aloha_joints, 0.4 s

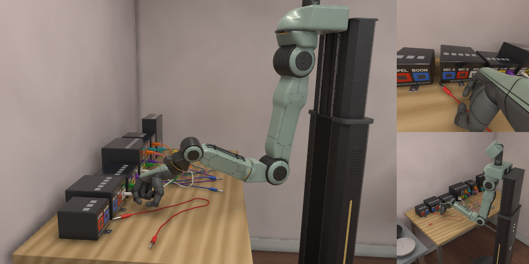R joints -9 3 111 -19 -75 62, 626 49 28, 29 29 -91, 69 -73 -1, 9, tips 22 36 128, 23 76 130, 8 52 89, -13 48 80. Torso joints 616. Base. Camera 646 1164 525, -18 -96 -20, -98 18 1
[-0.158, 0.051, 1.939, -0.326, -1.311, 1.089, 0.08, 0.022, 0.036, 0.128, 0.023, 0.076, 0.130, 0.008, 0.052, 0.089, -0.013, 0.048, 0.080, 0.616, 0.000, 0.000, 0.000]

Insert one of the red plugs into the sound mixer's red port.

[-0.259, 0.159, 1.775, -0.533, -1.389, 1.406, 0.08, 0.022, 0.036, 0.128, 0.023, 0.076, 0.130, 0.008, 0.052, 0.090, -0.013, 0.048, 0.080, 0.616, 0.000, 0.000, 0.000]
